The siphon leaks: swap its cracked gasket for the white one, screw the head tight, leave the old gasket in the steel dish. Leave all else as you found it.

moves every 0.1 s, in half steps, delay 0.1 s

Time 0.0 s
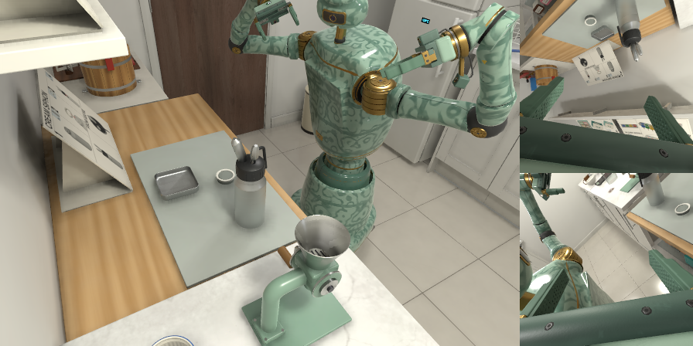C540 R519591551530537412409539485110e479630633 L569577431413549505475464410110e649613443

hold
B501503499
B505511498
L501500497 B510522496
R500500493 B515532493
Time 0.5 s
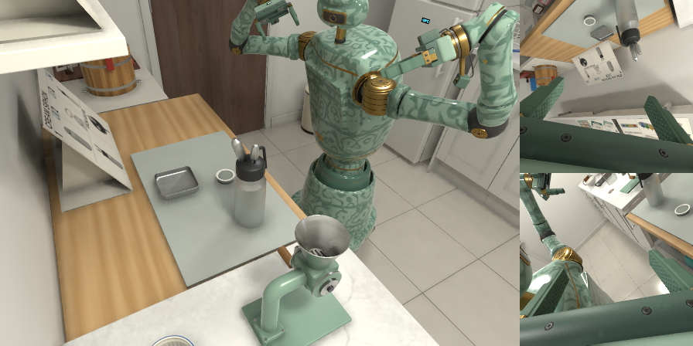C540 R519590549529537412409539486110e479630631 L568576429413549505474463411110e649613441

B519542491
B522549489
B525555488
B527559487
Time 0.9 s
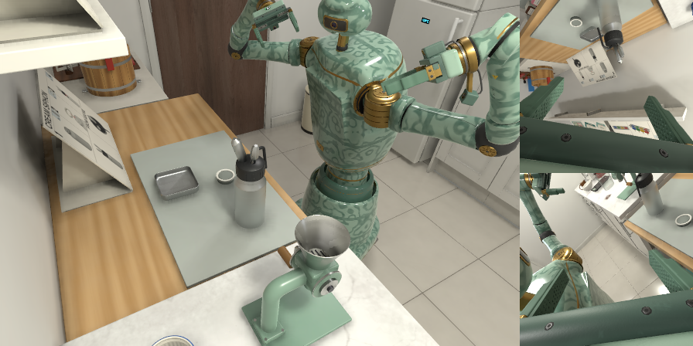C540 R517590530527537411409539488110e479630616 L563577409413549507472464411110e644612422

B528561487
B528561487
B526559488
B524554488
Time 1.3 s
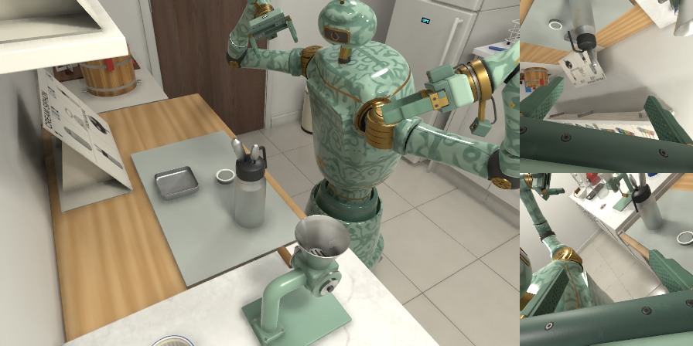C540 R513590505524537410408539492110e479630593 L554577382414549511468464412110e636612392

B521547490
B518539492
B514530494
B509520495
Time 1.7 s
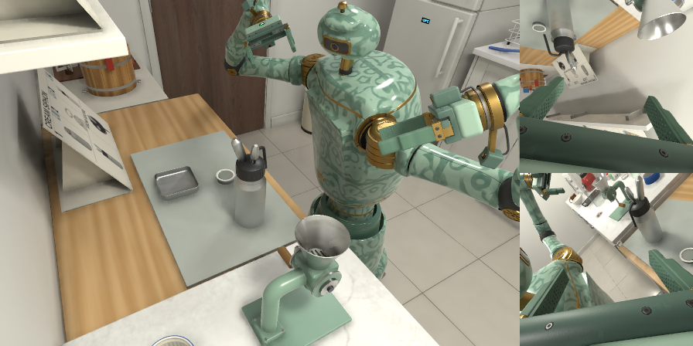C540 R510591487521537410408539495110e478630574 L547577362414549513466464413110e629612369

B504509498
hold
hold
hold
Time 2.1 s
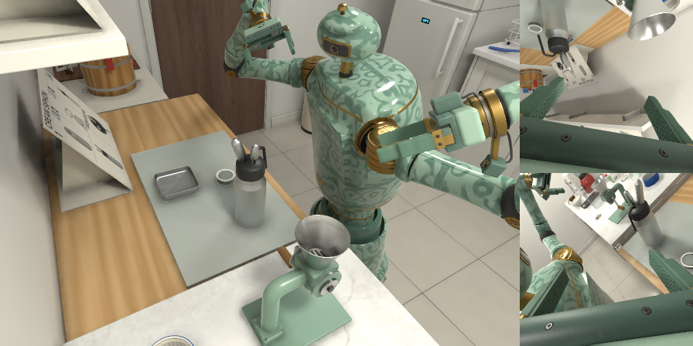C540 R509590484521537409408539495110e478630569 L546577359414549514465464414110e627612363

hold
hold
hold
hold
R503492501e505488508 L503492501e509488506
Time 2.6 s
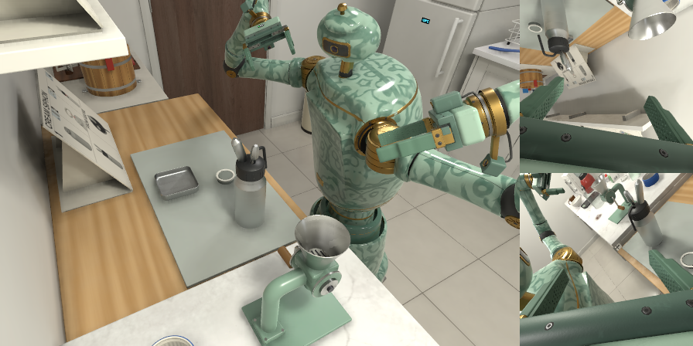C540 R509590484521537409408539495110e478630569 L546577359414549514465464413110e627612363

R506478501e514470519 L506478501e519470512
R507462503e523454526 L508462502e525454513
R507450503498500501500e525444525 L508450502499500503500e523442511
R503444501e523438519 L504442502e518436510
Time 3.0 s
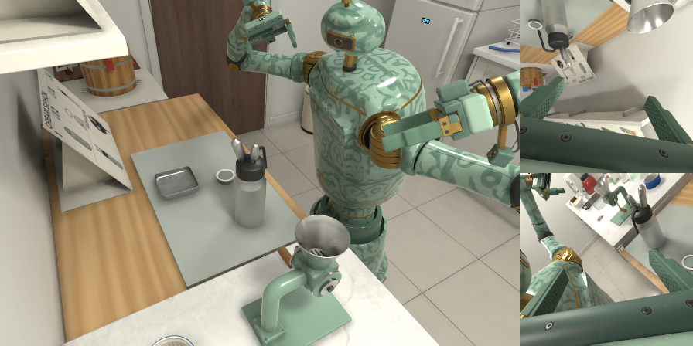C540 R510584484521537409408539495110e480624572 L547571359414549514466463414110e630607365

R500450500e521444515 L500448500e513442506
R498456501e520452513 L500458500e511448503
R498460501e519456512 L502460499e511454503
R500460500e518456510 L500460500e511454503
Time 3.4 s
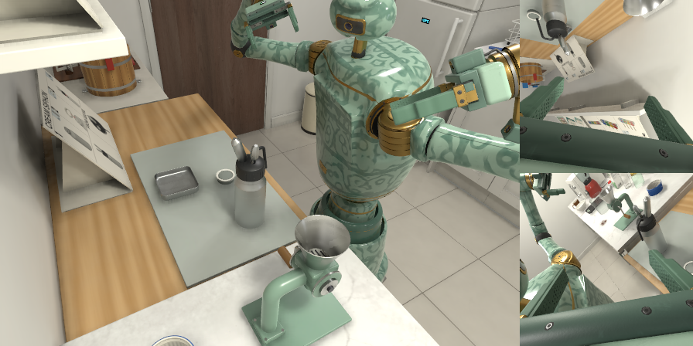C540 R510574484521537409408538495110e485612576 L547561359414549514466463414110e634594367

R500460500e517456508 L498458501e510452501
R500460500e518454510 L498460501e510450501
R498460501e518454510 L500460500e511448503
R498462501e519454512 L499462498e511450503
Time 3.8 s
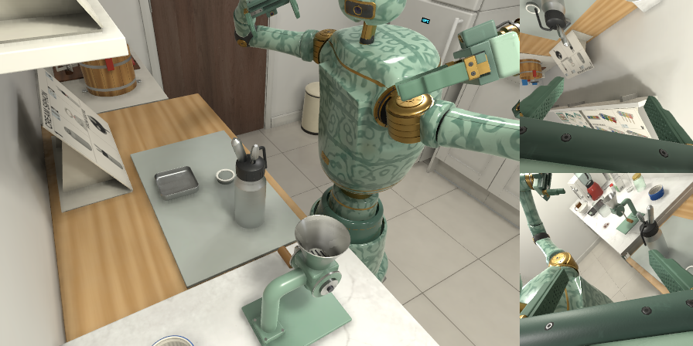C540 R510565484521537409408538495110e489603578 L547552359414549514466463414110e636584367

R496470500e520460513 L497470499502500499500e511454503
R496484500e514474510 L496484500e508470502
R497496499502500499500
L497500499
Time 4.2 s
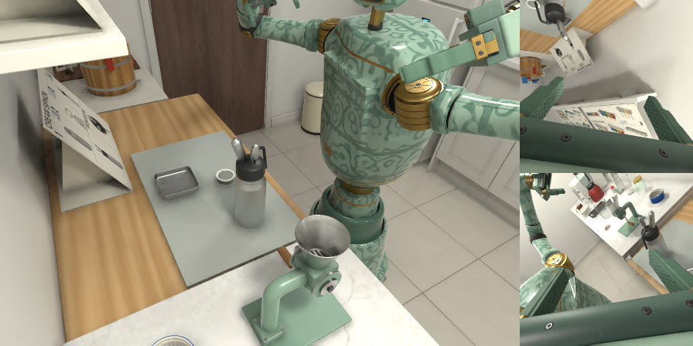C540 R509561484521537409408539495110e492595581 L546547359414549514465464413110e638575368

hold
hold
R502500499 L502498503499500498500
R497518488497500502500 L491508512496504493500
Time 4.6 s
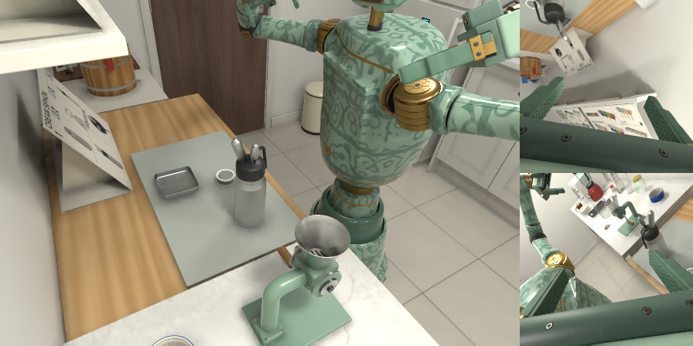C540 R509560484521537410408539495110e492595581 L546547359414549514465464413110e638575368

R490538473494498506500 L477518524493508488500
R483560454493496507500 L461530536488512481500
R479576443492494510500 L451536547487516475500
R477584437490492511500 L447540552485518472500
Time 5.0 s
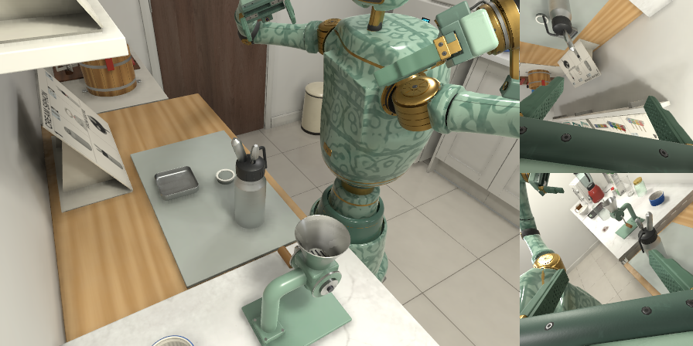C540 R506572474522534408406534490110e491604577 L538553366423562516453463420110e633568366

R476586435489494512500 L447542554485518472500
R476588435489494512500 L447542554485518472500
R477590437490494514500 L448542553485518472500
R477592437490494514500 L447542552485520472500
